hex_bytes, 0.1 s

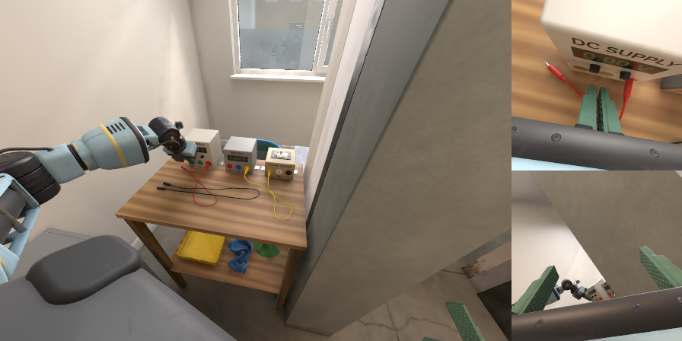R 254 301 41, -17 -47 87, 83 41 38, 110. L -271 423 592, 7 87 49, 98 2 -18, 4. Base. Head 28 39. Camera 503, 0 63 78, 100 0 0

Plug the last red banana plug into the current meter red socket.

80080080080080080000081F7088577BD8277D9FFF800800800800800
